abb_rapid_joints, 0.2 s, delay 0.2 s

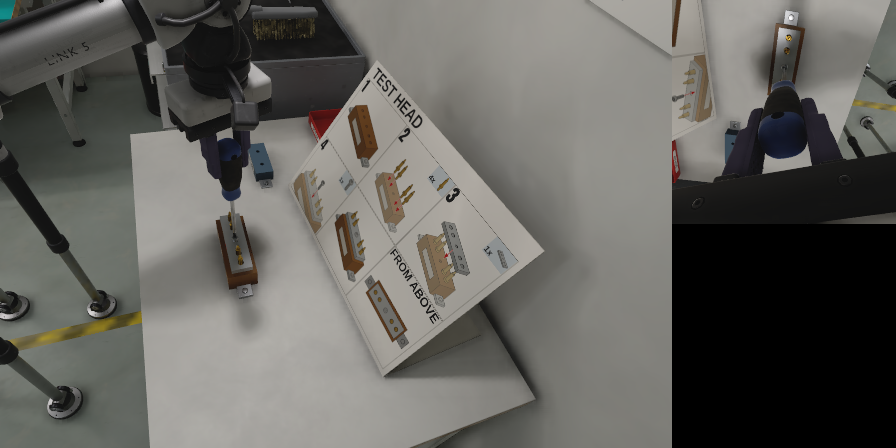R joints 73 106 -73 100 109 -103 -97, 690 -165 227, 1 -1 -100, -79 -62 0, 31. Torso joints 617. Camera 764 -583 617, 13 63 -77, 99 -5 13
MoveAbsJ [72.7,106.2,-73.1,99.7,108.7,-103.0,-96.6], vmax, fine, tool0;
g_MoveTo 30.9;
Set_torso [616.7];

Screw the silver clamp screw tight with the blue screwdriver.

MoveAbsJ [72.9,105.8,-73.5,100.3,108.5,-102.3,-134.0], vmax, fine, tool0;
g_MoveTo 21.8;
Set_torso [615.8];
